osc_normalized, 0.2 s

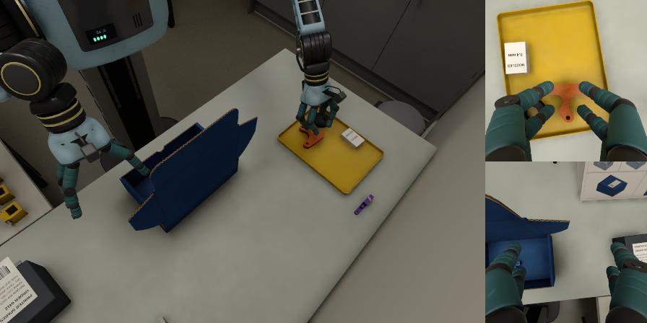R 498 -207 235, 41 -2 -91, 7 -100 6, 112, tips 19 -66 131, 19 66 131, -19 66 131, -19 -66 131. L 560 338 70, 41 -2 -91, -4 -100 0, 32, tips 19 24 131, 19 -24 131, -19 -24 131, -19 24 131. Base. Camera 820 -186 739, -37 35 -86, 61 79 6

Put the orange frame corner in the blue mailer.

[0.000, 0.000, 0.000, 0.000, 0.000, 0.000, -1.00, 0.000, 0.000, 0.000, 0.000, 0.000, 0.000, 0.000, 0.000, 0.000, 0.000, 0.000, 0.000, 0.000, -0.020, -0.072, 0.000, 0.002, -0.132, 0.44, 0.000, 0.000, 0.000, 0.000, 0.000, 0.000, 0.000, 0.000, 0.000, 0.000, 0.000, 0.000, 0.000, 0.000, 0.000]
